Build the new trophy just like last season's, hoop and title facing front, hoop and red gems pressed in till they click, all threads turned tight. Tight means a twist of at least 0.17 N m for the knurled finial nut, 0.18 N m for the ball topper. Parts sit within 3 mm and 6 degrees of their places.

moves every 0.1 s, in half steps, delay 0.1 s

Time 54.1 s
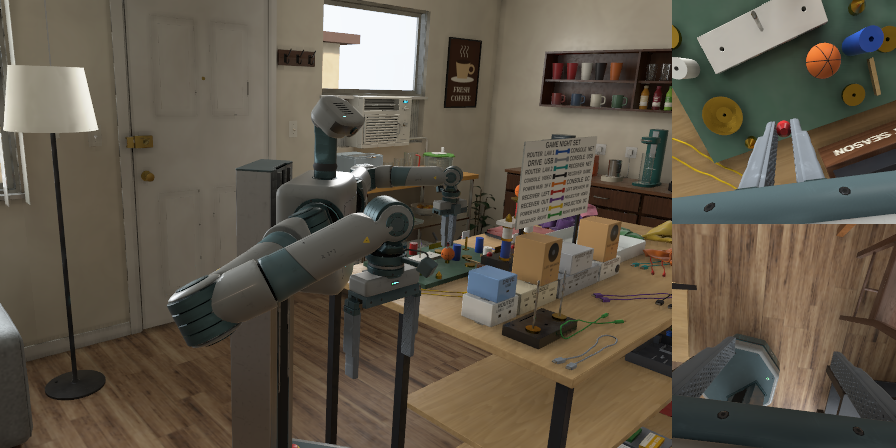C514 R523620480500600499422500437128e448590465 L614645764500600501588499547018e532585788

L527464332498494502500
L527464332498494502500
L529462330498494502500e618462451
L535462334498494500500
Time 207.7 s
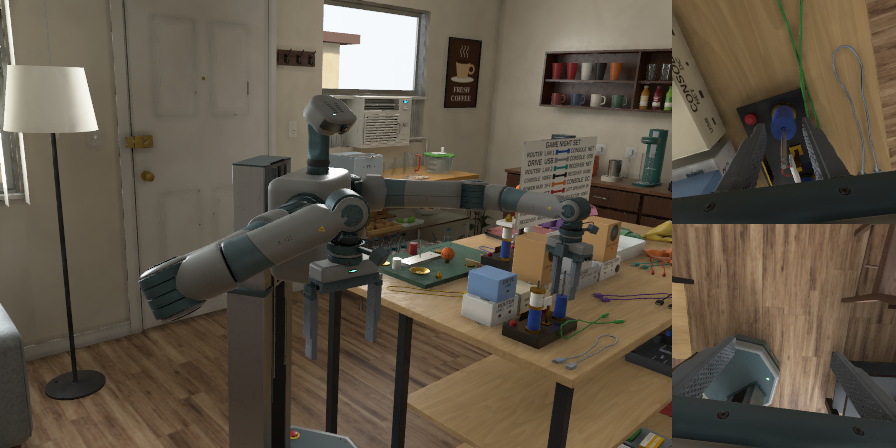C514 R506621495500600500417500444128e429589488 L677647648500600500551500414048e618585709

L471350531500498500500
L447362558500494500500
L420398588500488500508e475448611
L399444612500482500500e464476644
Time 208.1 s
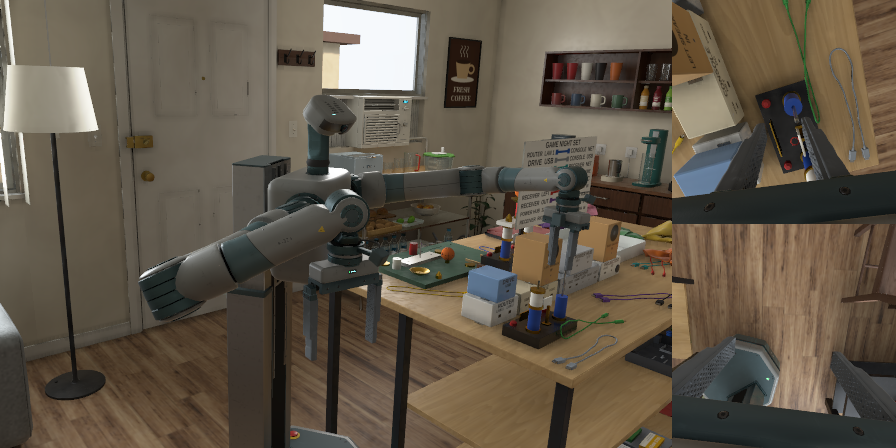C514 R506621495500600500417500444128e429589488 L672625653500600500552500415048e617573714

L386482625500480502500
L379508632500480502500
L378520634500480502500
L382526637500480502500
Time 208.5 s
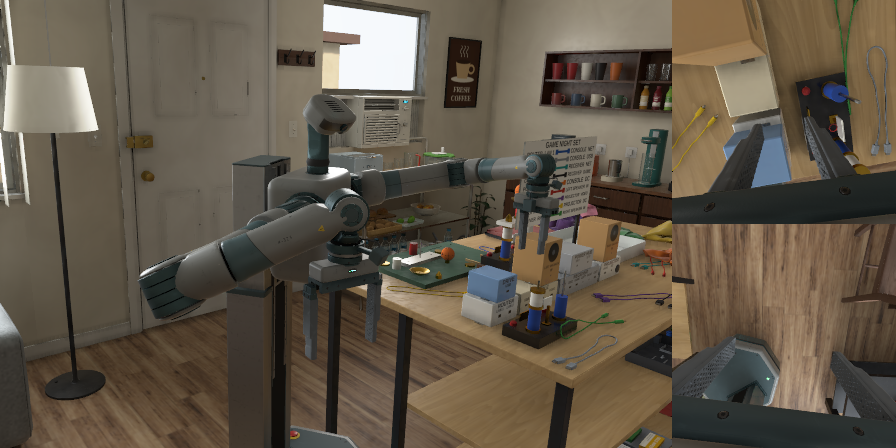C514 R506621495500600500417500444128e429588488 L655621672501600500561499420056e610571739

L387528642499478504500
L395530650501478504500
L404528656501478504500
L416528660501480504500
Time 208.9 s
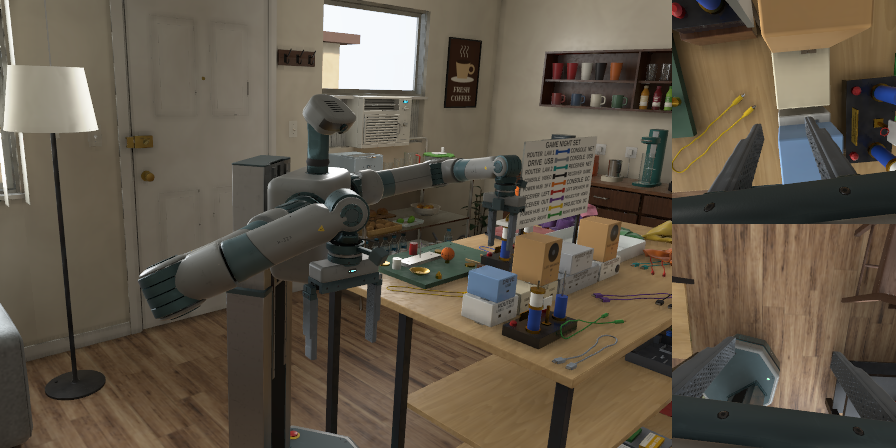C514 R506621495500600500417500444128e429588488 L640625691501600500568499427056e596575763

L427528665500480502500
L438530669500478502500
L452528672500478502500
L462528674502478502500
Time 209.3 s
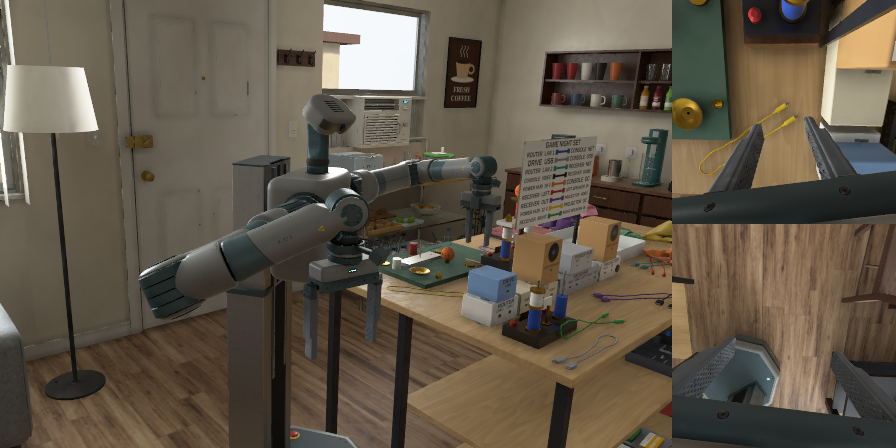C514 R506621495500600500417500444128e429588488 L628629717501600500576499435056e577579783

L474526674502480502500
L482524676502480500500
L488524677502480500500
L490524678502480500500
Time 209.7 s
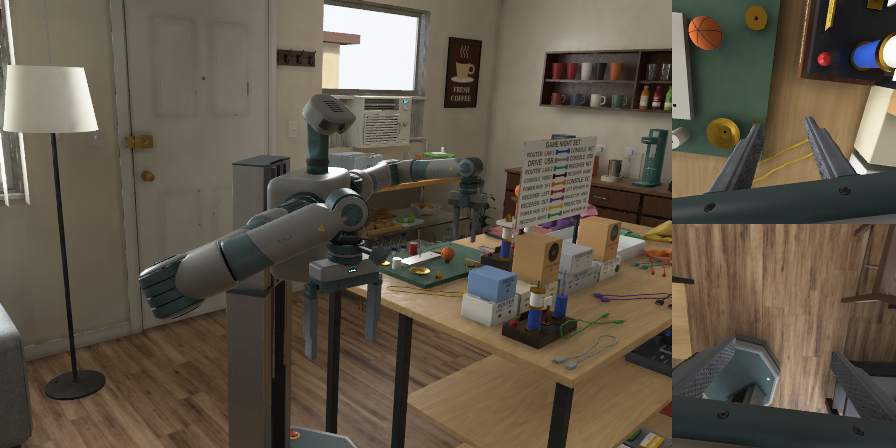C514 R506621495500600500417500444128e429588488 L623634748500600499584500446056e557581796

L490524678502480500500
L490524678502480498500e429506526
L490524678502480498500e441508520
L490524678502480498500e452508516
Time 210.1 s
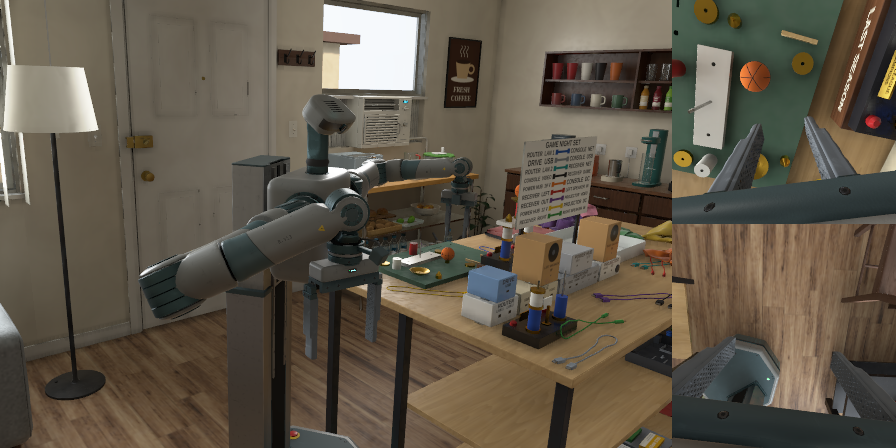C514 R506621496500600500417500444128e429588487 L622638773499600499589500454056e543582801

L490524678502480498500e465504511
L490524678502480498500e480502508
L490530676502480498500e493502503
L491540672502480500500e508502500
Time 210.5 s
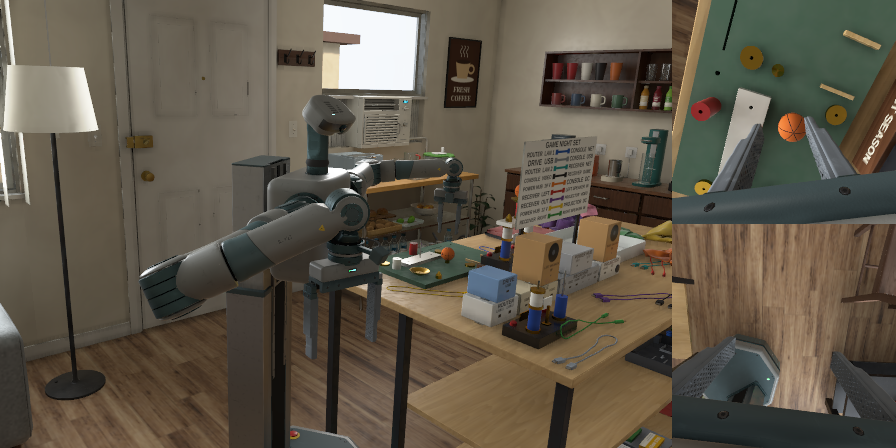C514 R506620496500600499417500444128e429588487 L620643805500600499594500465056e536583803

L492558647502482500500e517502495
L494582607e520504494
L497586565
L497574532
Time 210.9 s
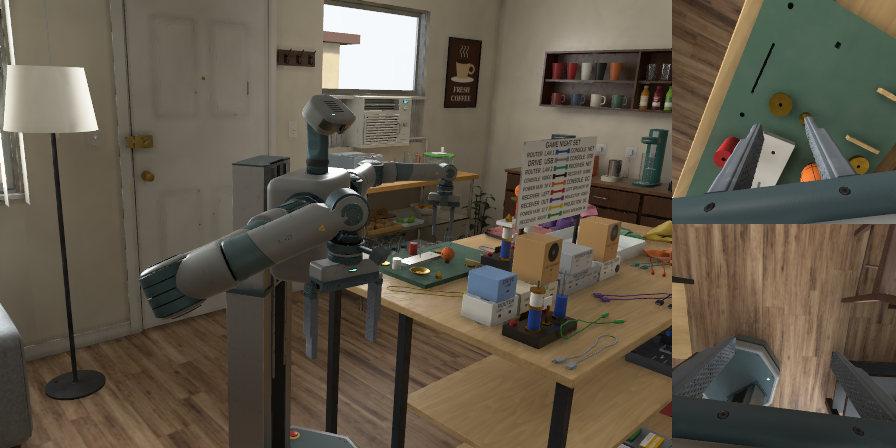C514 R506620496500600499417500444128e429588487 L619651825499600498596500474056e538583802

L500550512
L499526504
L500510500
hold
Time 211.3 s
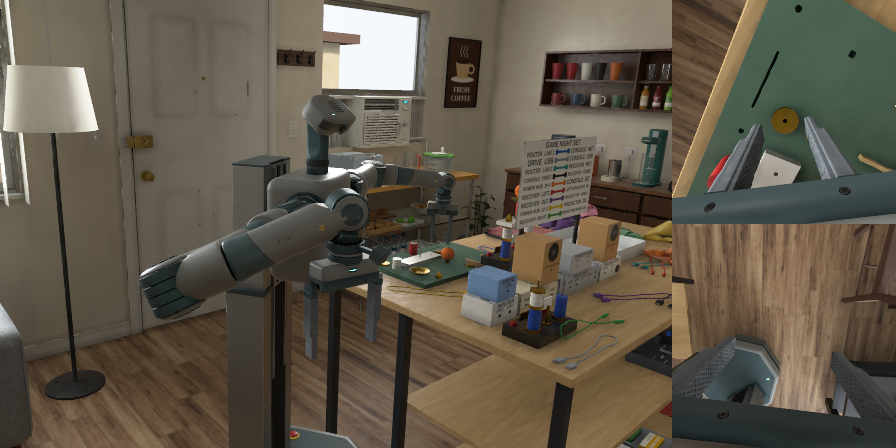C514 R506620496500600499417500444128e429588487 L619661830499600500597501474056e540584802

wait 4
L498498498
L497498495
hold
hold
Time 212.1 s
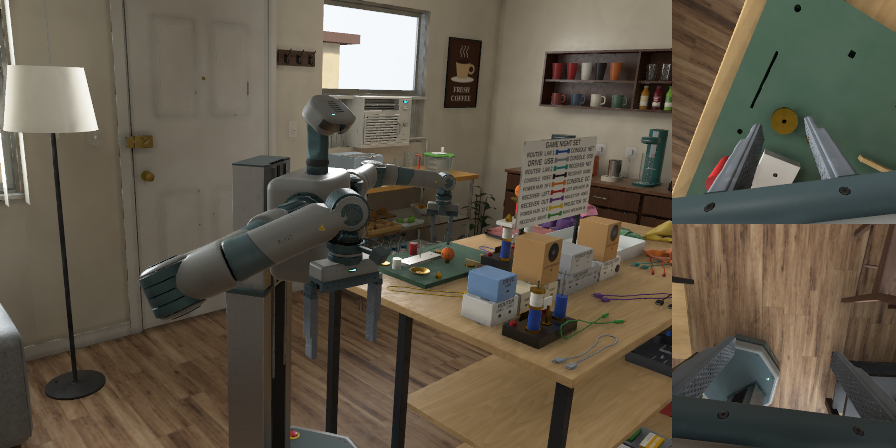C514 R506620496500600499417500444128e429588487 L619662830500600500597500474056e540584802

hold
L498508500
L498520500
L498538500
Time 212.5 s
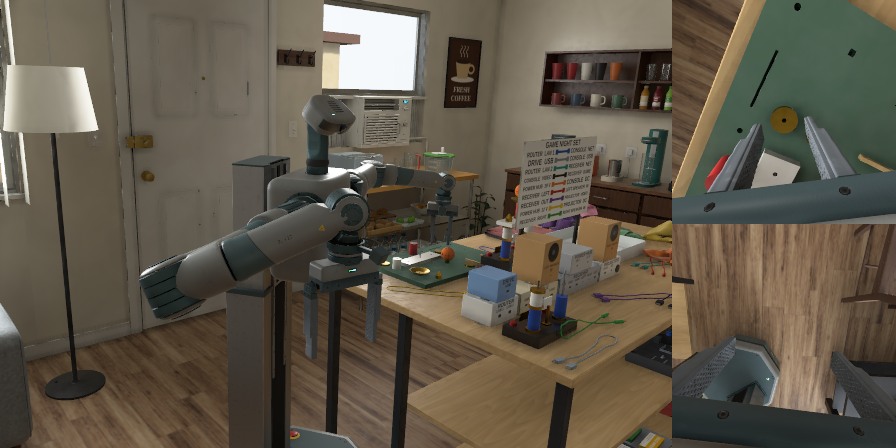C514 R506620496500600499417500444128e429588487 L619662829500600500597500474056e540584802

L498548500
L498542500
L498530500
L498516500
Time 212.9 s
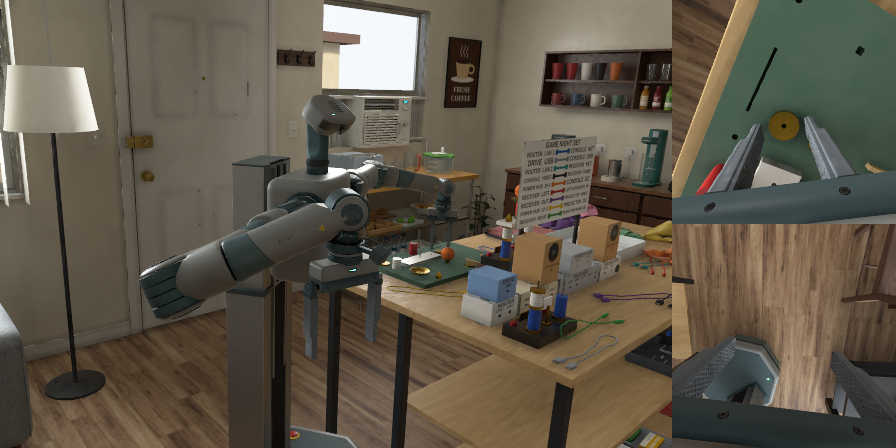C514 R506620496500600499417500444128e429588487 L619668829499600500597500474056e541584802

hold
hold
L498498500500500498477
hold
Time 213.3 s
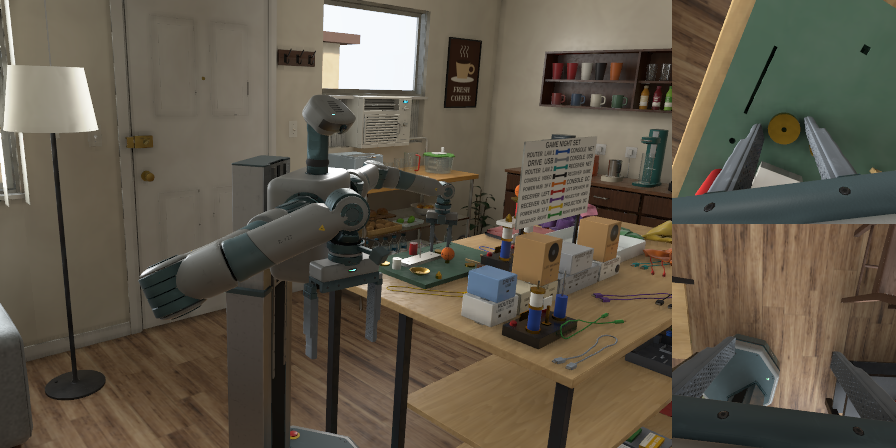C514 R506620496500600499417500444128e429588487 L619671829500600500597500474056e541584801

hold
hold
hold
hold
L498484500
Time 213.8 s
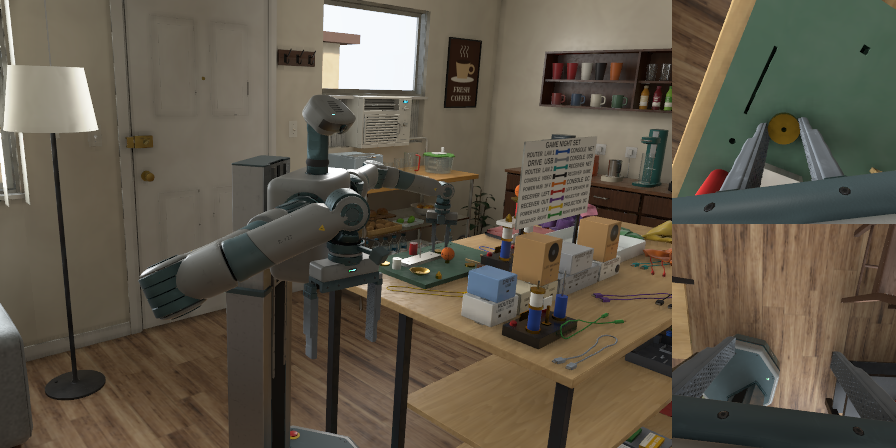C514 R506620496500600499417500444128e429588487 L619671829500600500597500474041e541584802

L498466500
L498432498
L498400489
L500372469
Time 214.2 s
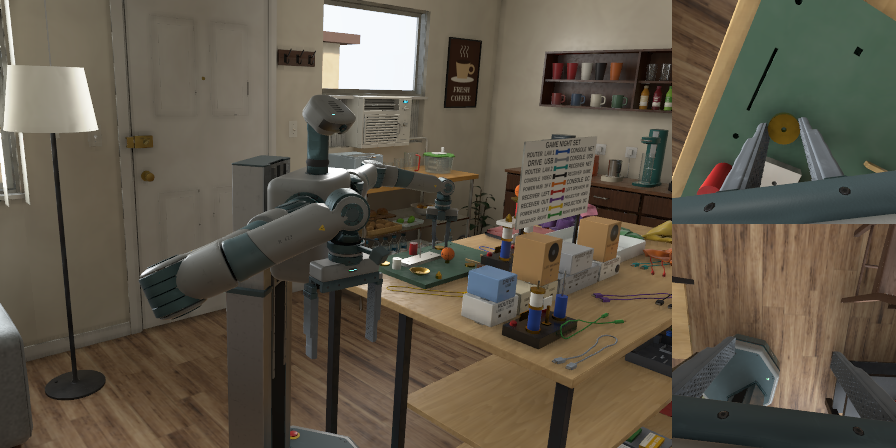C514 R506620496500600499417500444128e429588487 L619665829500600500597500474041e540584802

Re500500502 L500360441e485498505
L502374402
L503400370
L502434343
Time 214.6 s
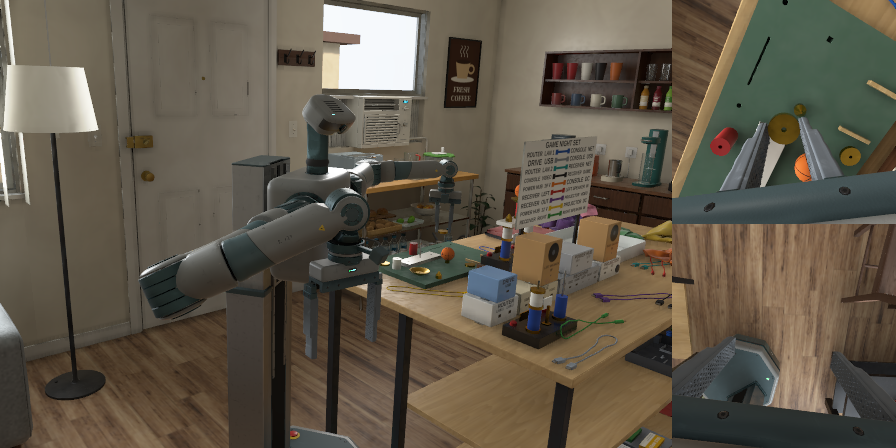C514 R506620496500600499417500444128e429588487 L620645819501600500597499474041e536583803

L503458329
L503474321498502502500
L503480317
L504484315
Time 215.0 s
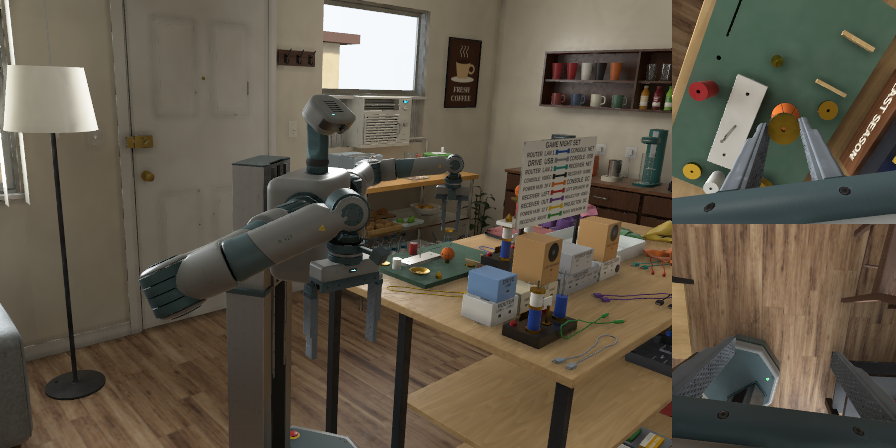C514 R506621496500600499417500444128e429588487 L621638792501600501597500474041e537582803

L504484315498502502500
L502486314
L503486317
L504484315
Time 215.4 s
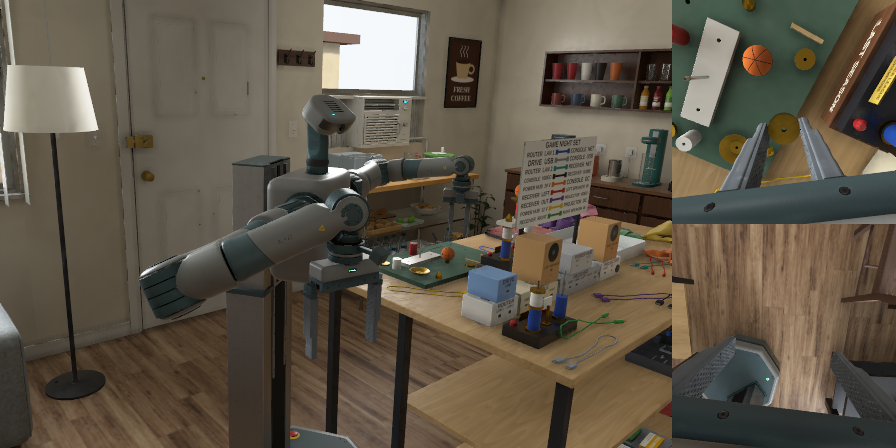C514 R506620496500600499417500444128e429588487 L622635767500600501596500473041e545582800

Re500500498 L506484315e606490451
L514484317498502502500e617488440
L521482321e623482428
L533482323e631480413
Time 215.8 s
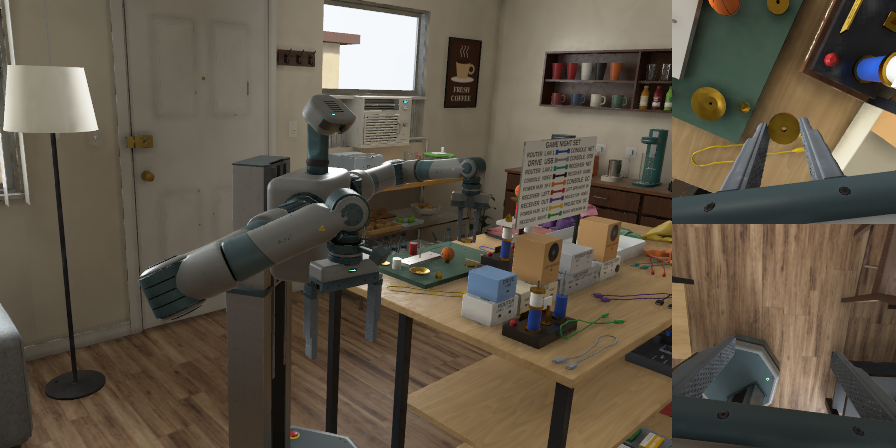C514 R506621495500600499417500444128e429588487 L624633734500600501596500473041e562581793

L544482325498502500500
L558482330
L569482337
L582482341
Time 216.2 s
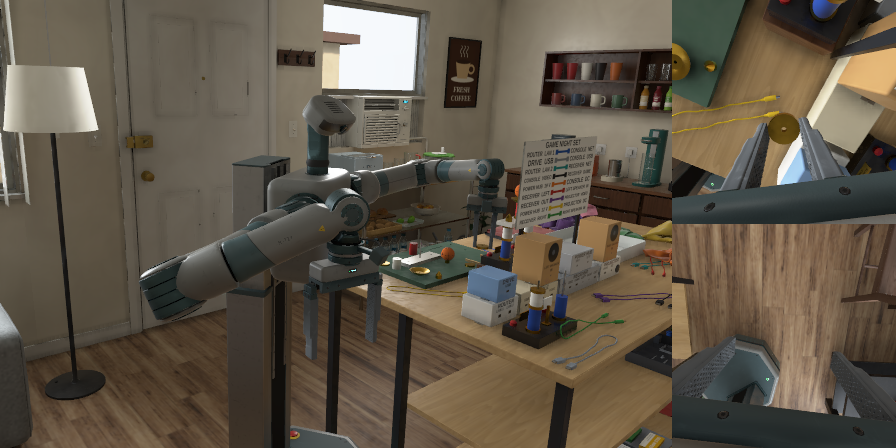C514 R506621495500600499417500444128e429589487 L632630707499600500596501472041e583578778

L593484348498502498500
L603484356
L612484362e587480348
L619484368
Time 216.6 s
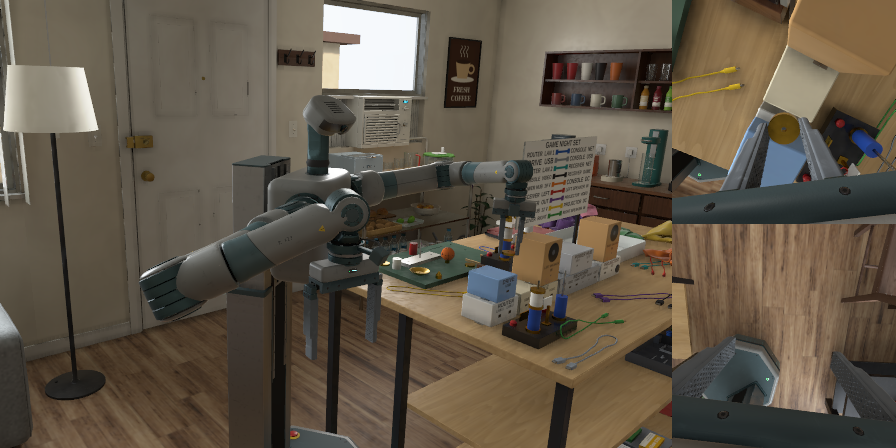C514 R506621495500600499417500444128e429589487 L648627682499600500596501471041e601576756

L622482374
L616484385500502498500
L602486401
L579490426
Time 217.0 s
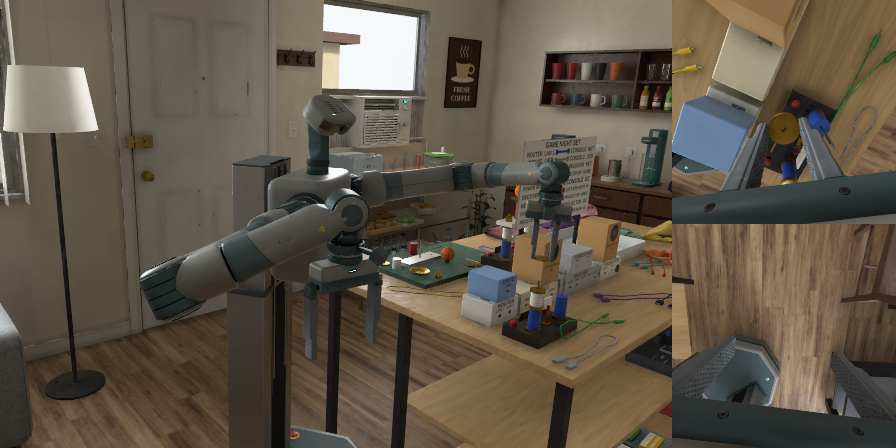C514 R506621495500600499417500444128e429589488 L667625662498600500596502471041e613572730

L553492450
L532494476
hold
L506496499498500498500
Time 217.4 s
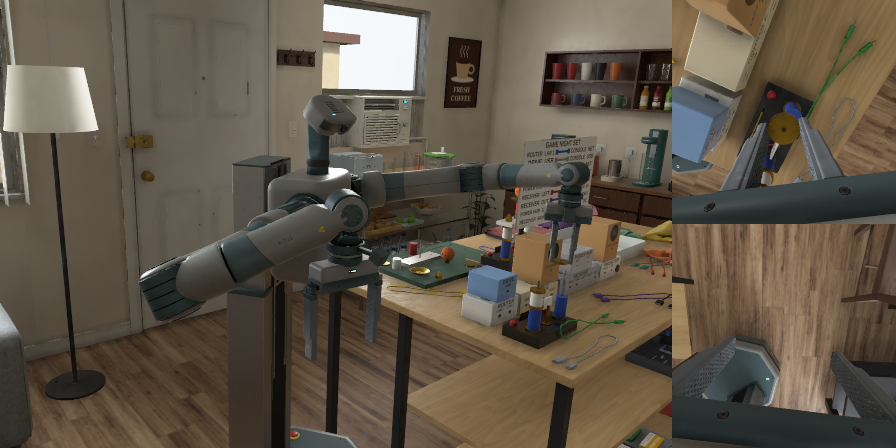C514 R506621495500600500417500444128e429589488 L675624654499600500596501470041e617571714

hold
L500498502
hold
hold
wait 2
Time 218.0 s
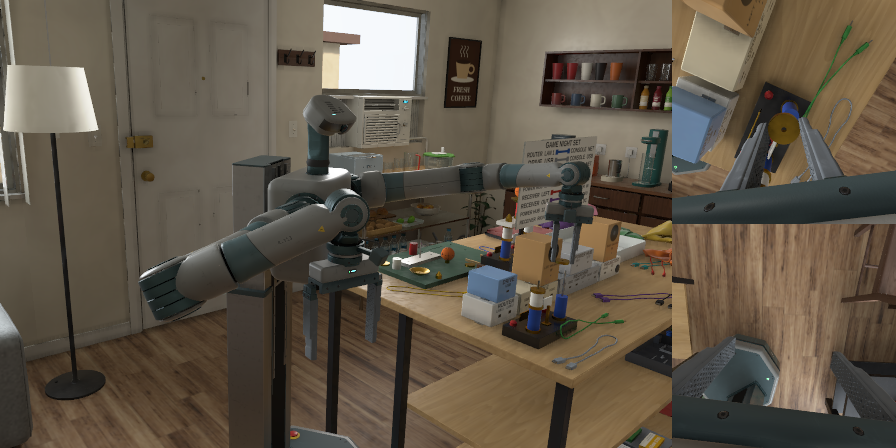C514 R506621495500600500417500444128e429589488 L676624653500600500596500470041e617571713

L499500506
hold
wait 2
L500502492
L502508480
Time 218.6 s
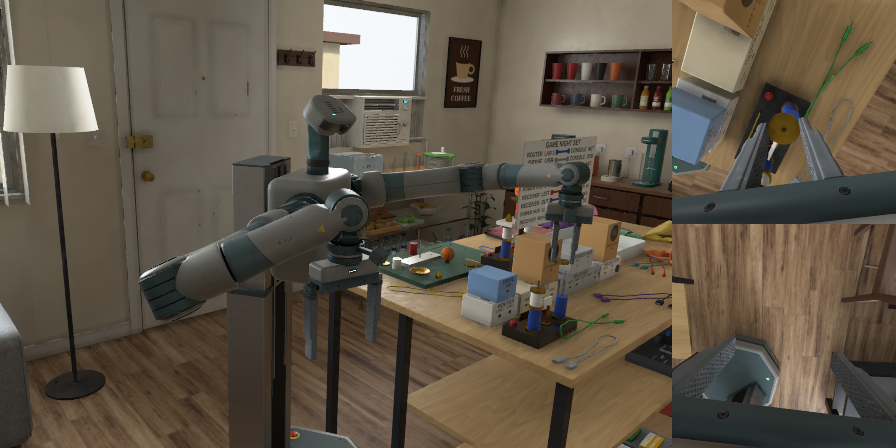C514 R506621495500600500417500444128e429589488 L676624654500600500596500470041e617571713

L504514470
L504518470
L504520480
L500524492
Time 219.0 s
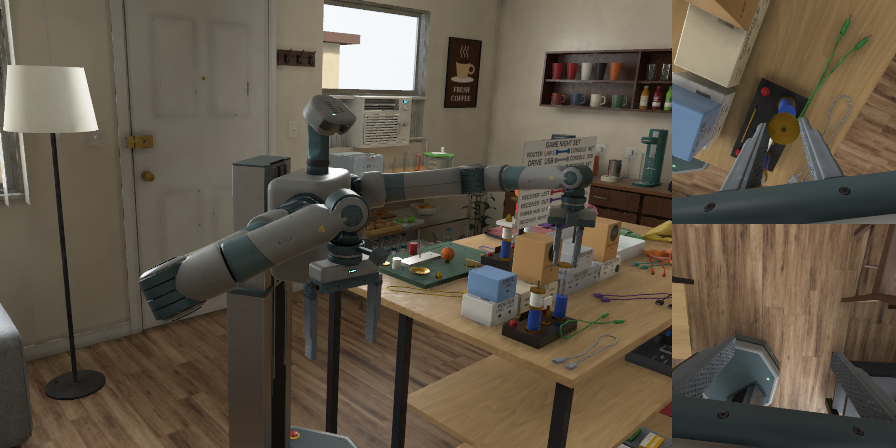C514 R506621495500600500417500444128e429589488 L677626650500600500596500470041e617572709

L500528500
L498530502500506498500
L499528504500538500500
L499524504500570500500
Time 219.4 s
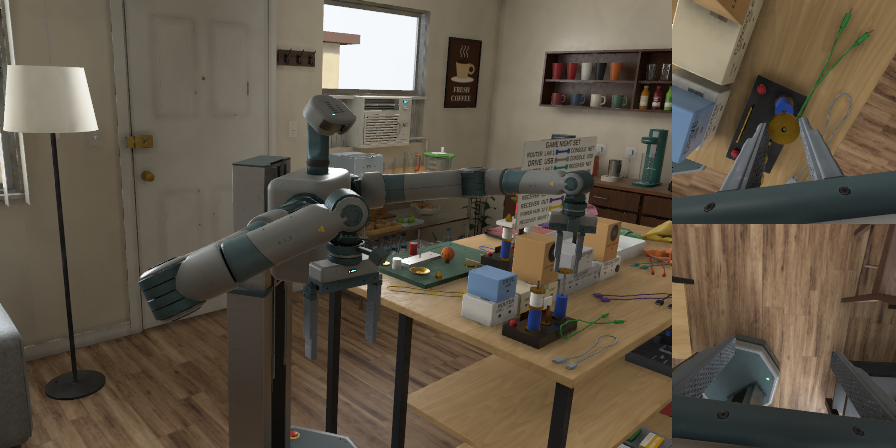C514 R506621495500600500417500444128e429589488 L677630648500600500595500470041e617574709

L497522504500566500500
L497526504500542500500
L497542504
L499558504
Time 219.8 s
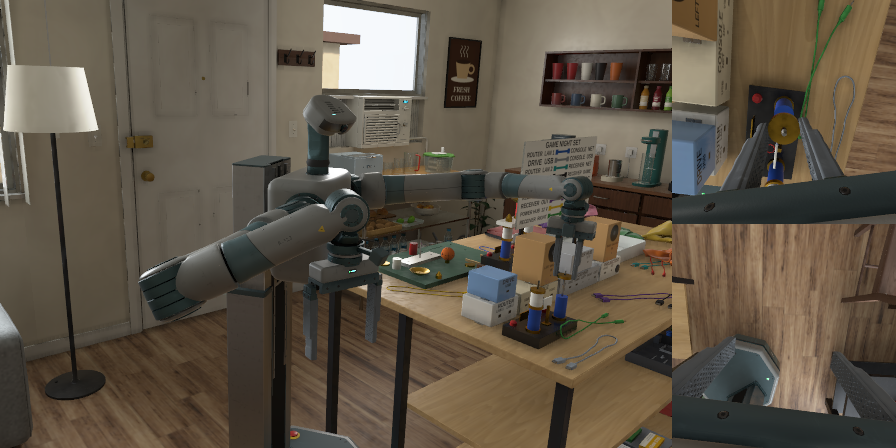C514 R506621495500600500417500444128e429589488 L677635648500600500581500442041e618576709

L499566504
L499564504
L497552504
L497536504
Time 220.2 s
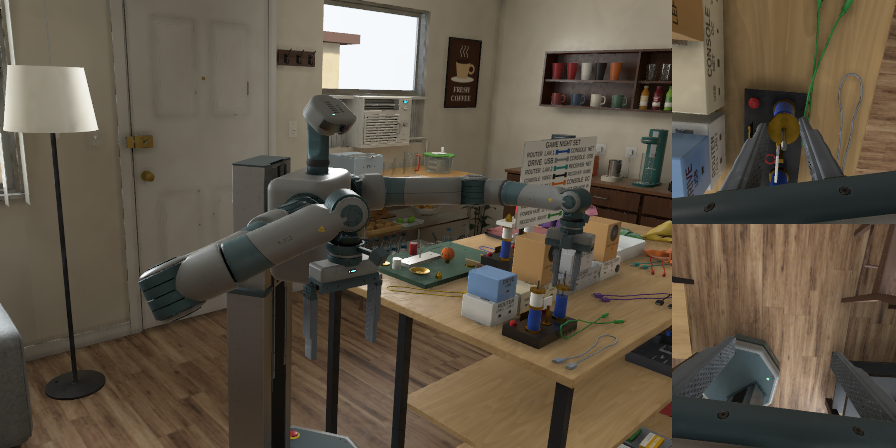C514 R506621495500600500417500444128e429589488 L677643648500600501580501440041e618581709

L497522504
hold
hold
hold
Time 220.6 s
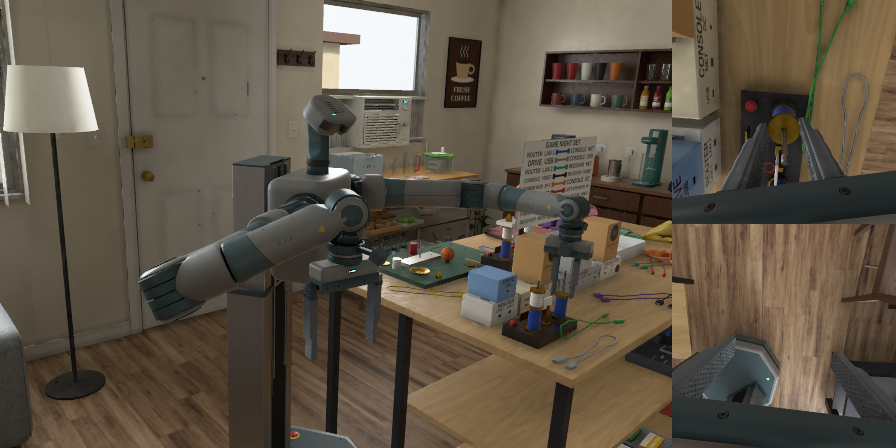C514 R506621495500600500417500444128e429589488 L677649648500600500580500440041e618584710

L499500504500500500515
hold
hold
L498498500
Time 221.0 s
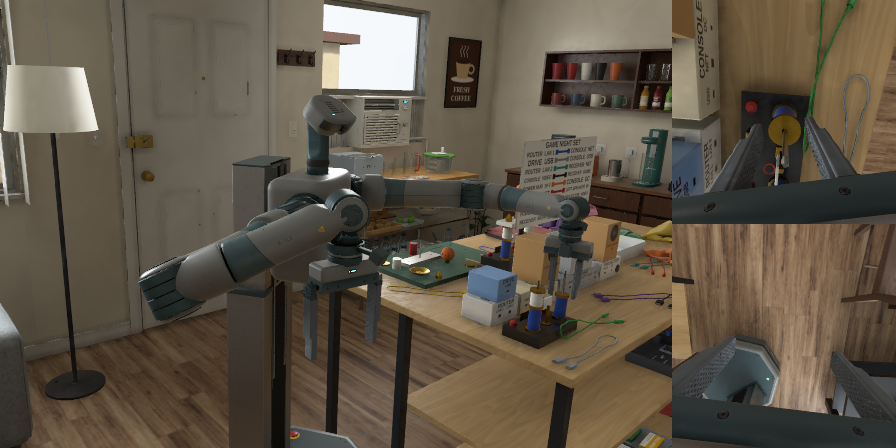C514 R506621495500600500417500444128e429589488 L677649649500600500580500440056e618584710

L498490500
L498478500
L498452502
L498420502
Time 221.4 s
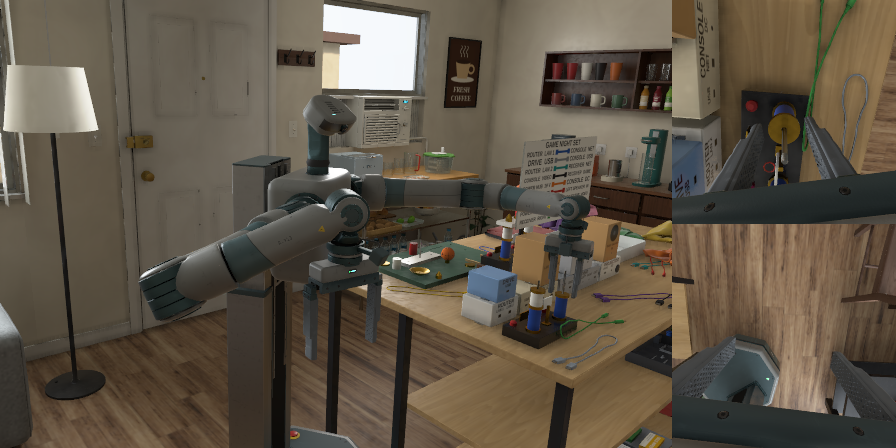C514 R506621495500600500417500444128e429589488 L677647648500600500580500440056e618583710

L492386509
L481360521
L460364545
L431392578
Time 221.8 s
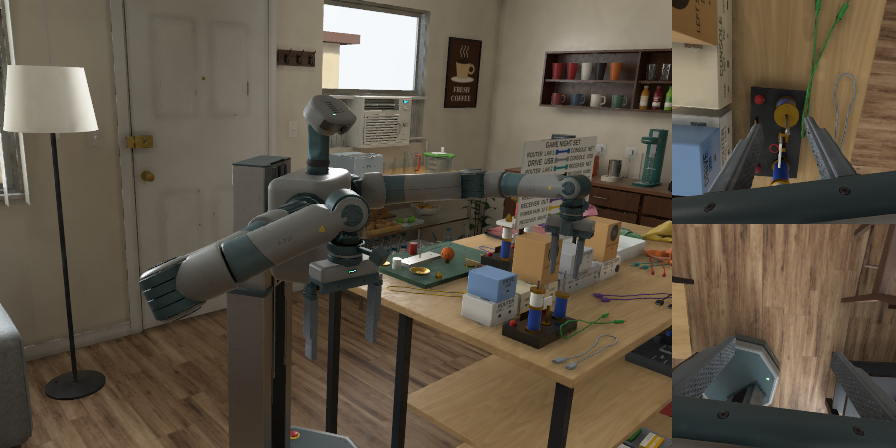C514 R506621495500600500417500444128e429589488 L676630650500600500580500440056e617576710

L409436606500500502492
L392482625
L385514631e448516661
L382532633500500502500e438524659
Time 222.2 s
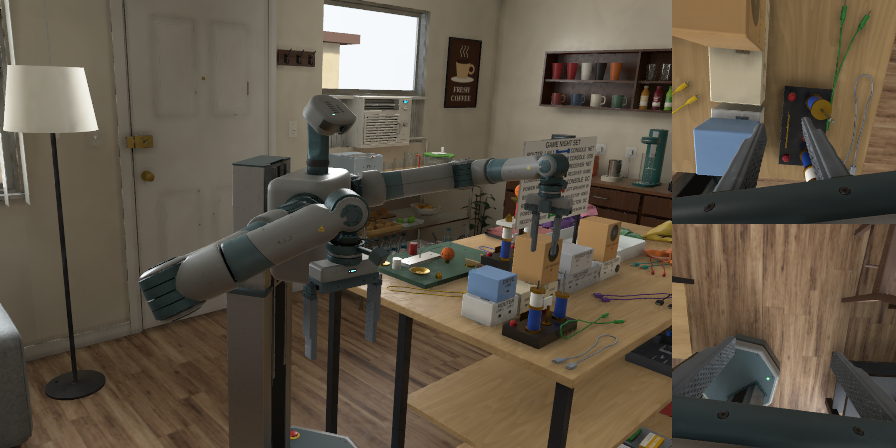C514 R506621495500600500417500444128e429589488 L664620663501600500580499440048e613570729

L381540632e427524654
L379542632
L379544632
L379542632
